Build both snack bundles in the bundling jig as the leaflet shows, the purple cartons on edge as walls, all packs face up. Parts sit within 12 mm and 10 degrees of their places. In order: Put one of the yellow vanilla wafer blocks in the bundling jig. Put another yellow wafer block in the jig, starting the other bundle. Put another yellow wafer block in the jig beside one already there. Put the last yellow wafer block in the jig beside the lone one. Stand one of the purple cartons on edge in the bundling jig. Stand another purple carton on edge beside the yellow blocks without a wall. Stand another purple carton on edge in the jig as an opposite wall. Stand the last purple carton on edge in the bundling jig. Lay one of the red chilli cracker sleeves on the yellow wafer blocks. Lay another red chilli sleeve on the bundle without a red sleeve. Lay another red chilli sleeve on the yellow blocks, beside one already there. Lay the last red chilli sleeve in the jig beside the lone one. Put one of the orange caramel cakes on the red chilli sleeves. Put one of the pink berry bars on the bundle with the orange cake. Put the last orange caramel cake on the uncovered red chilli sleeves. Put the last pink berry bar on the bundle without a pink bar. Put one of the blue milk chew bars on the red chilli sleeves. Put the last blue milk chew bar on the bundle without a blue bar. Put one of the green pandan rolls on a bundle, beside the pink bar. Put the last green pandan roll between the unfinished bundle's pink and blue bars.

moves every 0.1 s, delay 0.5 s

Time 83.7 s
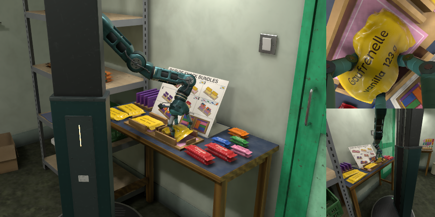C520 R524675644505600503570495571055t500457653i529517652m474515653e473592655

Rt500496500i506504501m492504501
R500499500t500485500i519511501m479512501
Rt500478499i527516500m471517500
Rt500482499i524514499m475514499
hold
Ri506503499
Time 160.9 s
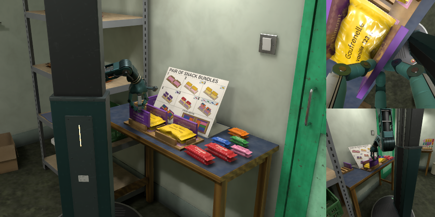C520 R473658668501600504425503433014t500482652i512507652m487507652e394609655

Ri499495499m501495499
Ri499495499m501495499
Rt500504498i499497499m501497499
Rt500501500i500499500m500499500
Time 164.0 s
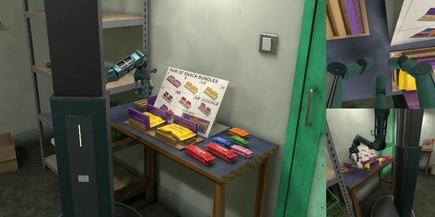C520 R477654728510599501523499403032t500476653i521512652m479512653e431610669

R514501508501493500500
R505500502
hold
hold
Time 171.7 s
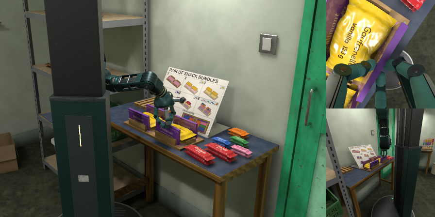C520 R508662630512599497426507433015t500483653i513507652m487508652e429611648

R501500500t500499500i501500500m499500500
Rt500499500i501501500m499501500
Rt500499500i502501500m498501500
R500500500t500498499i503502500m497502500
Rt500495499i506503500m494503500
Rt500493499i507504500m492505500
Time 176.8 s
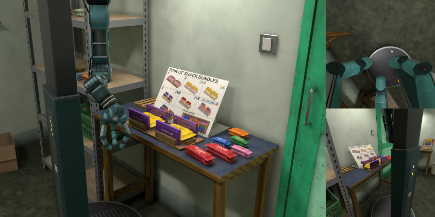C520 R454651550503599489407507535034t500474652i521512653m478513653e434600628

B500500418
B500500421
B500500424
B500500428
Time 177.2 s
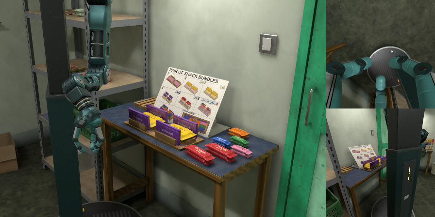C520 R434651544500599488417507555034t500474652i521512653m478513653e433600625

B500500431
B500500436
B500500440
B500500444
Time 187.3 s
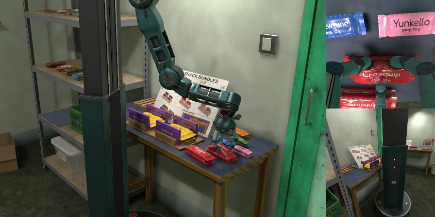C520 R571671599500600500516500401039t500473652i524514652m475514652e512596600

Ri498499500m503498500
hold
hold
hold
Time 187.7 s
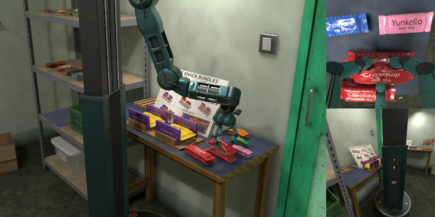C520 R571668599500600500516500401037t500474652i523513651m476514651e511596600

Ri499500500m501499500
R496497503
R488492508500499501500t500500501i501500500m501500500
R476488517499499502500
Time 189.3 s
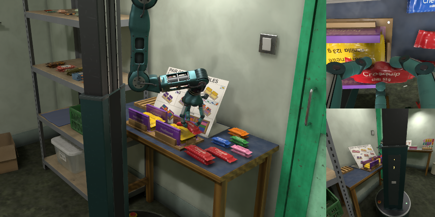C520 R533658629491599492521494402038t500473653i523514652m476514653e478600607

R455497549496500506500
R455497549496501506500
R457498548496501506500
R461498543496501506500
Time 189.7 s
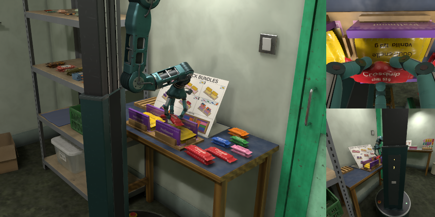C520 R512656651484598485522489403037t500473653i523514652m476514653e475600599

R470498533497500505500
R482498521498500504500
R492499510
hold
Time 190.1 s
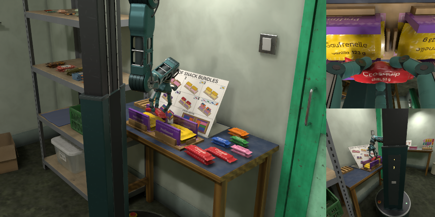C520 R495655667478595479522484404037t500473653i523514652m476514653e482600602

hold
hold
hold
hold
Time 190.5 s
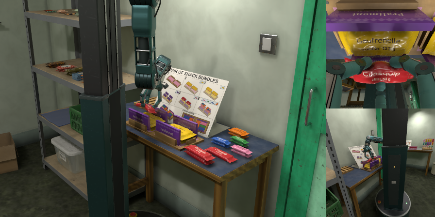C520 R483654679472593474524481405037t500473653i523514652m476514653e487601613

R501500501
R501500501
hold
hold
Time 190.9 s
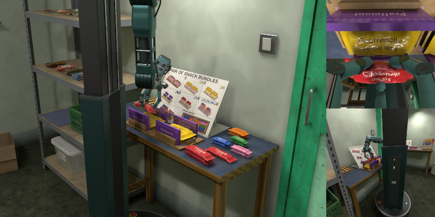C520 R483654679472593475524481405037t500473653i523514652m476514653e486601613

hold
R500507501
R500513501
R499517500
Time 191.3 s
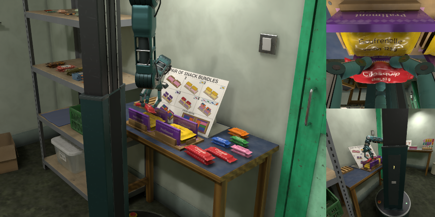C520 R483654679472593475524481405037t500473653i523514652m476514653e487601613

R498518499
R498518498
R498516498
R499509499
hold
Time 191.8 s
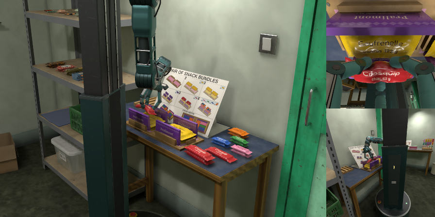C520 R483658680472593475523481405037t500473653i523514652m476514653e487601613

R500500500
hold
hold
hold
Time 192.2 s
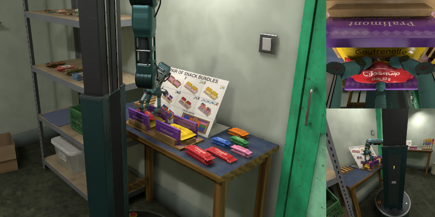C520 R483664679472593475524481405037t500473653i523514652m476514653e487601613

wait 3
R500498500497500503500t500499500i501500500m499500500
R500497500495500506500t500493500i506504500m494504500
R499494499495500506500t500485500i513507500m488507500
R498494498495500505500t500484500i514508500m487507500
R499495499
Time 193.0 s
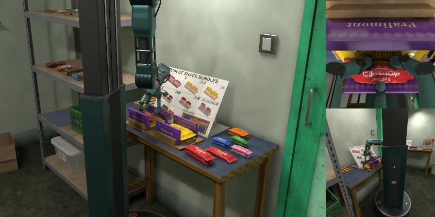C520 R483665679472593475524481405037t500473653i523514652m476514653e487601613

hold
R500499500500500501500
hold
hold
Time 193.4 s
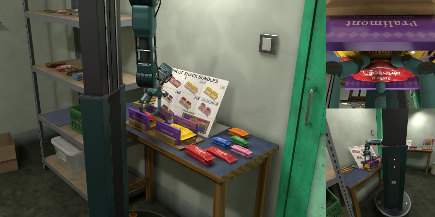C520 R482664678466589469525477406056t500463653i531518652m469518653e488600617

hold
R501489501502500497500t500498500i502501500m498501500
R502478501505500494500t500492500i507504500m493504500
R504472496508496494500t500487500i511507500m488507500
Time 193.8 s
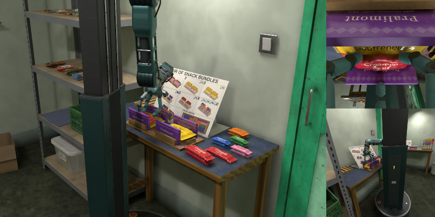C520 R482663678464588468525476406072t500456653i538522652m462522653e488600618

R506473489509491495500t500488500i511506500m489506500
R512479478511482496500
R516486467513473496500
R518492458514467495500
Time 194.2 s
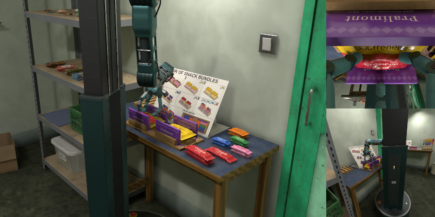C520 R482660679466589470525477406074t500454653i539523652m461522653e487600615

R518494455514465492500
R517498455513464489500
R516501456511464487500
R517506458508464485500
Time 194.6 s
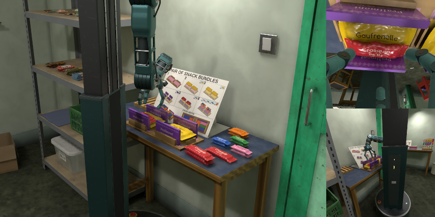C520 R486650673477595478540489409100t500441653i550529652m450529653e484601605

R518509461505465484500
R520513464501465483500
R522516466498465482500
R524518469494465483500
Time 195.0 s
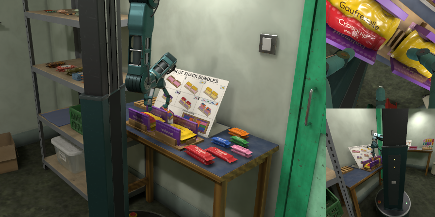C520 R494648655497600492579497438101t500441653i551529652m450529653e475599591

R525518470490465484500
R527515471487464486500
R529512471485464488500
R530505472484466493500
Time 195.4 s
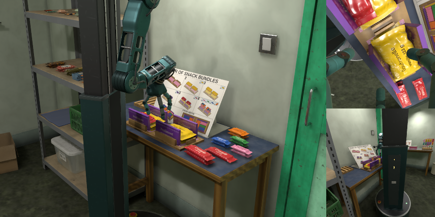C520 R503652640521598504596480483101t500441653i551529652m450529653e464595583

R530499473483467497500
R528494473483469501500
R526491473484470504500
R525489473485472507500
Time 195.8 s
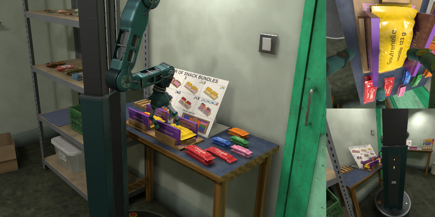C520 R514658628538592508586462534101t500441653i551529652m450529653e460593583

R524490472486473509500
R523494469488473511500
R522500465490472513500
R519513460492473514500
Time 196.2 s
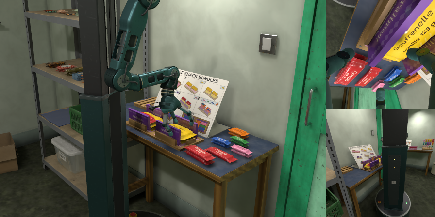C520 R525657617537593506558472576101t500441653i551529652m450529653e459595592

R515526457495475514500
R511528463497481511500
R509523474498487508500
R506514487498493504500
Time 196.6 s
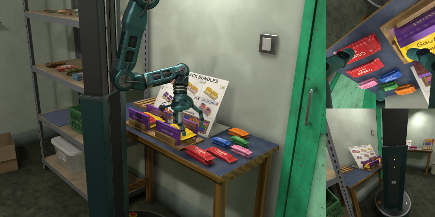C520 R534654605521598503526492596101t500441653i551529652m450529653e465598602

hold
hold
hold
R502516501t500503500i497499500m502499500
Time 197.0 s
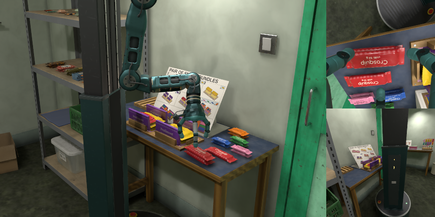C520 R539663590502600501495499600101t500441653i551529652m450529653e472600608

R504529502500499500500t500509500i493496500m507496500
R503528502t500512500i489494500m510494500
R502517501t500509499i490494500m510494500
R500509500t500510499i490494500m510494500
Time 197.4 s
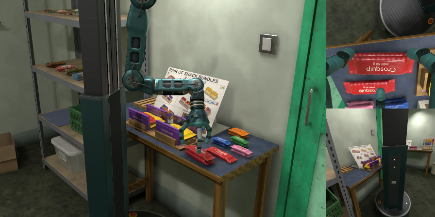C520 R540665588500600500491500600101t500441653i551529652m450529653e473600608

Rt500511500i490494500m511494500
Rt500512500i490494500m511494500
Rt500512500i490494500m511494500
Rt500502499i497499499m503498499
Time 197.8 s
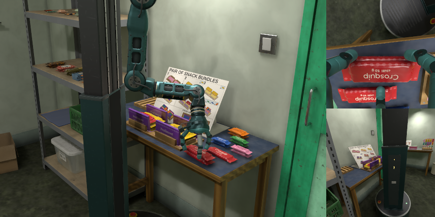C520 R541675588500600500490500599083t500451653i543525652m457525653e476600608

Rt500504499i495497499m505497498
Rt500504499i495497499m505497498
hold
hold
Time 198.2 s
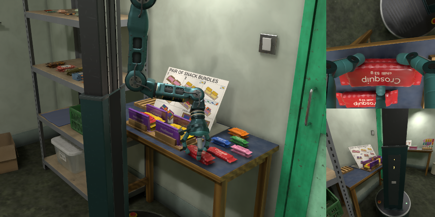C520 R541676588500600500490500599057t500464653i532518653m468518653e476600608

R500499500m503498500
R500496500t500502500
R500492500i498499500m503498500
R500483500m503498499
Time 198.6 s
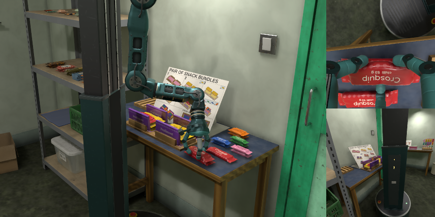C520 R541676588500600500490500600047t500468652i528516652m472516652e476600608

R500477500t500502500i497499499m503498499
R500482500m503498499
hold
Rt500502499
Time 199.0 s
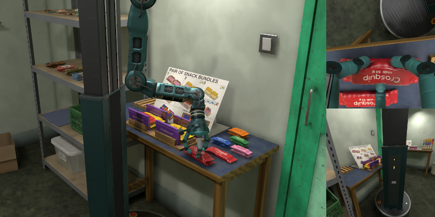C520 R541675588500600500490500600042t500470652i525515652m475515652e476600608

Ri498499500
hold
hold
hold
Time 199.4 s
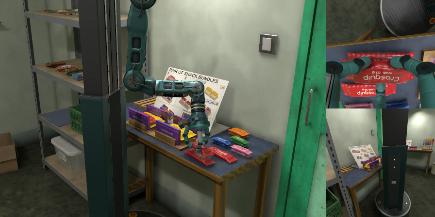C520 R541668588500600500490500599039t500472652i524514651m476514652e474600608

R500492509501500499500m503498499
R500483521502501498500
R497477538505501496500
R492476551507501495500
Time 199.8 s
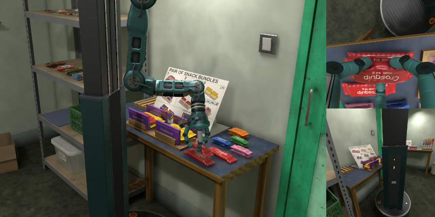C520 R541668588500600500490500599038t500473651i523513652m477514652e474600608

R482479558507498493500
R475482559507496492500
R470487557508495491500
R469491554509494490500
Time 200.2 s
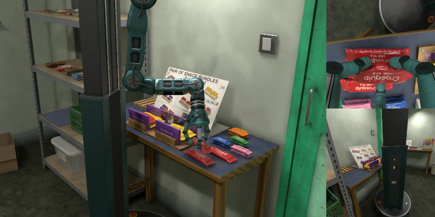C520 R541665592502600501491499600037t500473651i523513652m477513652e473600607

R470494549508494490500
R474496545508495490500
R482504533507497493500t500502500
R490513520505498496500
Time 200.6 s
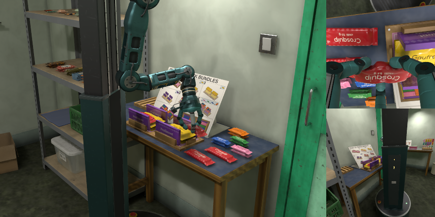C520 R535656615511599509488492599037t500473651i523513652m478513651e467598599

R497520509
R500521505i498499500
R501520502i499499500m501499500
R501519501t500500501
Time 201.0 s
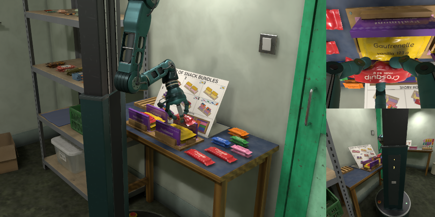C520 R524653635525595520479485597036t500473651i523513652m478513651e471596584

R501513501i500500499
Ri501500500m501500500
R500501500
hold
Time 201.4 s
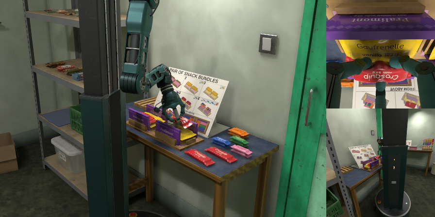C520 R521661641528593525477481595036t500474652i523513652m478513651e475597584

hold
R500499500
R500498500502500497500t500499499i501501500m499501500
R500497500505500494500t500492500i507504501m493504501
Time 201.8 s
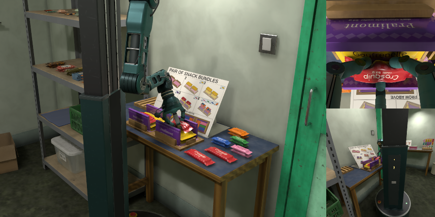C520 R522665642528593525477481595037t500473653i524514652m477513652e475597585

R501495500506500493500t500485500i513507501m487508501
R502494501505500494500t500485500i513507500m486508500
R501495501503500497500
R500498501
hold
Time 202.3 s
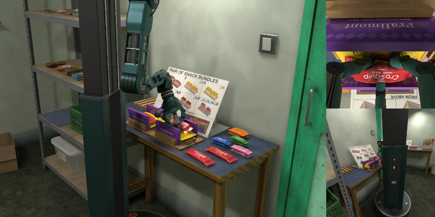C520 R522665642529592526476481595038t500472653i524514652m477513652e475597584

hold
R499490499498500502500t500497500i503502500m498501500
R498479498496500505500t500492500i507504500m493504500
R501474496494498507500t500487500i512507500m488507500
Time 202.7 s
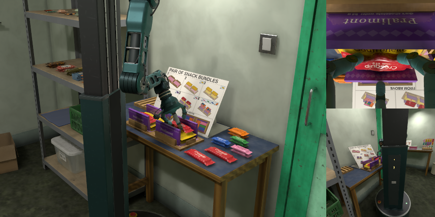C520 R522663642536588532475476594069t500457652i537521653m463521653e475595579

R506477494492496507500t500488500
R516488487490492505500t500493500i507504500
R526500479489487504500
R535508471488481504500
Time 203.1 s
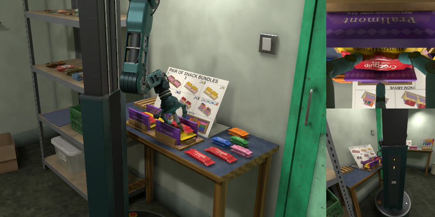C520 R522660642534589531475477594075t500454652i539523652m461523652e474596580

R541510465488477504500
R545513462488475504500
R546516460489474503500
R548518459490473503500
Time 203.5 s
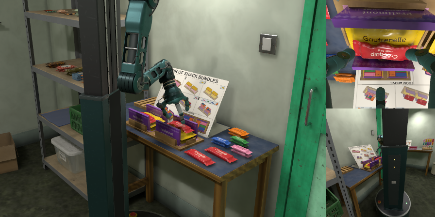C520 R526653638524595522469486594100t500441652i550529652m450529653e470597587

R549519458491472503500
R548521459492473503500
R544521462493475503500
R535517470495480502500
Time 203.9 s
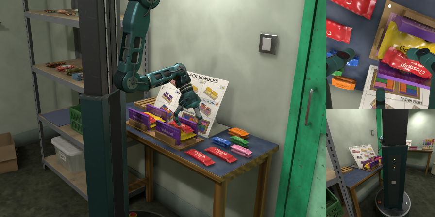C520 R543658623511599512440497580100t500441653i551529652m449529652e469599599

R525512479497486501500
R512507490498492500500
R504502497
hold
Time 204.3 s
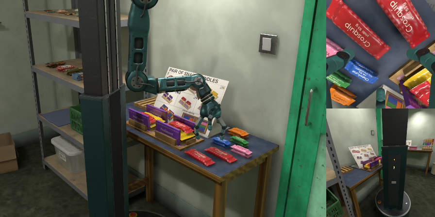C520 R562666606502600504414500552101t500441653i551529652m449529652e482601607

hold
R501516500t500503500i498499500m502499500
R502529499t500509500i493496500m507496500
R502528499t500512500i490494500m510494500
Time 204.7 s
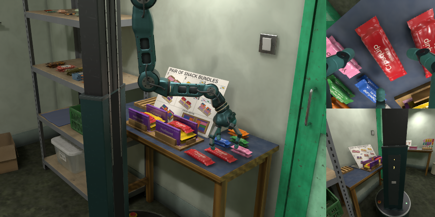C520 R571670599499600500407499536101t500441652i551529652m449529652e489601607

R501518500t500510500i490494500m510494500
R500508500t500511500i490494500m510494500
Rt500512500i490494500m510494500
Rt500512500i490494500m510494500
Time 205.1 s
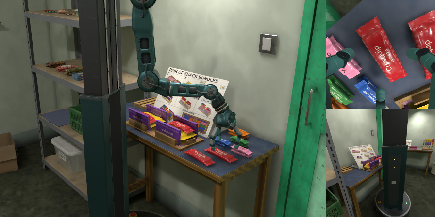C520 R571672599500600500407500536100t500442652i551529652m450529652e490601607

Rt500512500i489494500m511494500
Rt500505500i491495500m509495500
Rt500505500i495497500m505497500
Rt500502499i498499499m502499499
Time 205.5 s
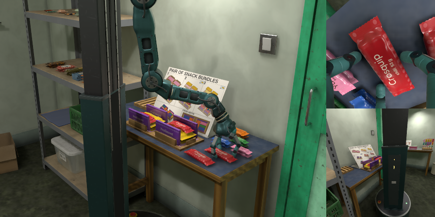C520 R571681598500600500407500536071t500457653i538522653m462522653e493600607

Rt500505498i495497498m504498498
Rt500505499
hold
R500497500
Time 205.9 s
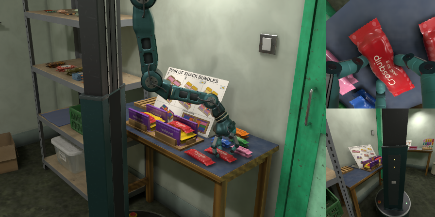C520 R571681598500600500407500536047t500469653i528516653m473516653e493600607

R500492500m503499500
R500483500
R500476500
R500482500501500500500t500502500i497498500
